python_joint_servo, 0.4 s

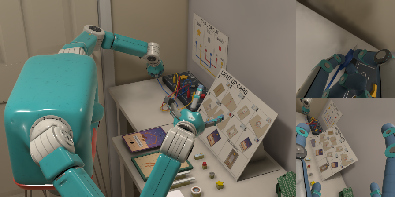R joints 36 46 8 118 106 -66 78, 438 -194 432, 32 94 -11, 94 -33 -12, 126, tips 0 -73 123, 72 0 123, 0 72 123, -72 0 123. L joints 9 85 -29 76 53 -61 -78, 357 781 56, 11 55 -83, -11 83 54, 0, tips 0 25 123, 10 0 127, 0 17 79, -9 0 126. Torso joints 458. Base. Camera 290 -1390 1159, 1 87 -50, 100 -2 -2
right.servo_j([0.633, 0.809, 0.134, 2.059, 1.844, -1.145, 1.357])
right.gripper.move(0.126)
right.move_thumb(0.000, -0.073, 0.123)
right.move_index(0.072, 0.000, 0.123)
right.move_middle(0.000, 0.072, 0.123)
right.move_ring(-0.072, 0.000, 0.123)
left.servo_j([0.165, 1.480, -0.505, 1.331, 0.920, -1.063, -1.368])
left.gripper.move(0.000)
left.move_thumb(0.000, 0.025, 0.123)
left.move_index(0.010, 0.000, 0.127)
left.move_middle(0.000, 0.017, 0.079)
left.move_ring(-0.009, 0.000, 0.126)
torso.move(0.458)
base.move(0.000, 0.000, 0.000)

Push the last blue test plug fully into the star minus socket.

left.servo_j([0.252, 1.424, -0.520, 1.240, 0.898, -1.006, -1.492])
left.move_index(0.000, 0.000, 0.122)
left.move_middle(0.000, 0.017, 0.080)
left.move_ring(0.003, 0.000, 0.120)
